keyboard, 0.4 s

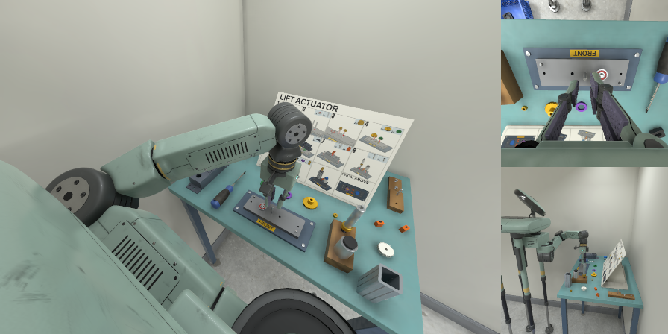R 72 406 293, 0 100 0, -85 0 53, 20. Base. Camera 487, 0 68 73, 100 0 0

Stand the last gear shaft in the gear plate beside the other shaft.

> d67 r37 s1 x1
